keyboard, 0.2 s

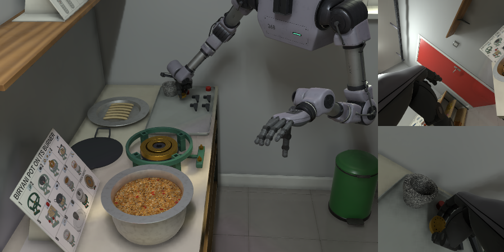R -76 1080 2185, 0 100 1, 36 -1 93, 35, tips 14 22 124, 23 72 125, 5 71 125, -11 40 59, -27 37 54. L 221 722 1087, -40 74 -54, 71 62 33, 96, tips 15 12 123, 26 -105 124, 5 -106 125, -16 -106 122, -40 -102 103. Base. Camera 1122, -2 51 86, 100 4 0

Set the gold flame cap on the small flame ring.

R> a8 r23 s28 q6 x15 thumb 0 2 0 ring 0 1 -2 little 0 1 -2
